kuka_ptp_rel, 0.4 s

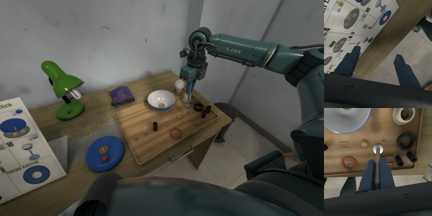R joints 92 59 -87 97 -89 94 -160, 477 -313 165, 1 0 -100, 32 -95 0, 9. L joints 115 73 -88 108 105 -111 -20, 381 360 301, 1 0 -100, -85 -52 -1, 64. Torso joints 321. Base. Head -22 45. Camera 105 -30 501, 66 -26 -71, -37 -93 0

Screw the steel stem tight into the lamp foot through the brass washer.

R: PTP_REL {A1 0.78, A2 -10.27, A3 0.44, A4 5.54, A5 1.21, A6 0.47, A7 5.54}
R: GRIP(0.5)
L: PTP_REL {A1 -0.18, A2 0.15, A3 -0.10, A4 0.24, A5 -0.14, A6 0.26, A7 0.02}
SET_torso({t1 2.1})
